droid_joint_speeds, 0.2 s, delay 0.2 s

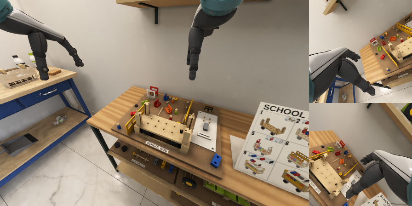R joints 140 15 -90 90 -85 91 -105, 473 -12 403, 0 0 -100, 100 0 0, 96, tips 15 -12 123, 21 106 124, 4 106 125. L joints 150 76 -93 113 97 -98 37, 404 367 392, 0 0 -100, -100 0 0, 96, tips 15 12 123, 21 -106 124, 4 -106 125. Torso joints 283. Base. Head 14 37. Camera 162 21 501, 77 19 -61, 24 -97 0

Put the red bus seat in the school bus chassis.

[0.00, 0.02, 0.00, 0.03, 0.00, 0.00, 0.01, 0.00, 0.000, 0.000, 0.000, 0.000, 0.000, 0.000, 0.000, 0.000, 0.000, 0.01, -0.01, 0.01, 0.01, 0.01, -0.01, 0.02, 0.00, 0.000, 0.000, 0.000, 0.000, 0.000, 0.000, 0.000, 0.000, 0.000, 0.000, 0.197, 0.195, 0.00, 0.00, 0.00]
